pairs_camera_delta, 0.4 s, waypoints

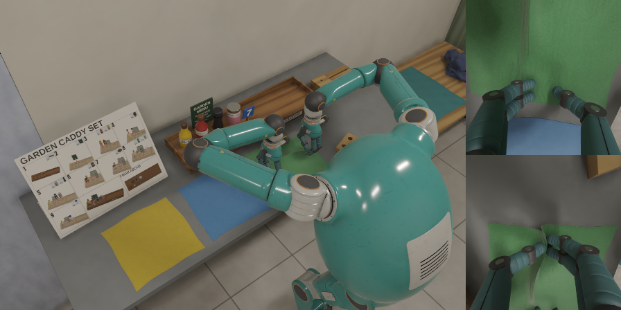R 286 -24 1685, 1 69 73, 60 58 -55, 0, tips 0 -5 140, 12 13 145, -12 11 145. L 135 57 1612, 0 67 75, 59 60 -54, 26, tips 0 23 145, 12 -20 146, -12 -20 146. Base. Camera 2074, 0 -67 -74

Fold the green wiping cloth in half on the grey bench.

R: position x=+4 y=+3 z=-3 grip=+64 thumb thumb_x=+0 thumb_y=-37 thumb_z=+6 index index_x=+0 index_y=+28 index_z=+2 middle middle_x=+0 middle_y=+29 middle_z=+2 | L: position x=+0 y=-2 z=-2 grip=+87 thumb thumb_x=+0 thumb_y=+45 thumb_z=+0 index index_x=+0 index_y=-45 index_z=+0 middle middle_x=+0 middle_y=-47 middle_z=+0 | base forward=+0 left=+0 turn_left=+0.0
